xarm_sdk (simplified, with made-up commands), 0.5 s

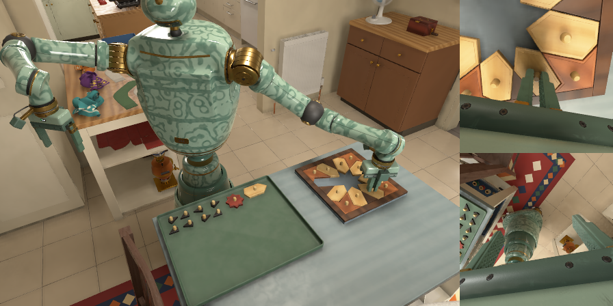R 424 -249 1120, 0 0 -100, 0 -100 0, 110. L 113 726 837, -1 -1 -100, -27 96 0, 11. Base. Camera 998 463 1670, -74 -23 -63, -26 96 -5
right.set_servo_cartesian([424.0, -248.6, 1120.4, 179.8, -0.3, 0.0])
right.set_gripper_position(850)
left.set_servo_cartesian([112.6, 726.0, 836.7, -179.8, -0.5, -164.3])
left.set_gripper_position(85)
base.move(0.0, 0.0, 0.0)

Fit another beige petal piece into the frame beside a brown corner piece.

right.set_servo_cartesian([423.8, -248.7, 1120.2, 179.9, -0.2, 0.0])
left.set_servo_cartesian([112.4, 725.8, 835.8, -179.9, -0.2, -164.3])
left.set_gripper_position(185)
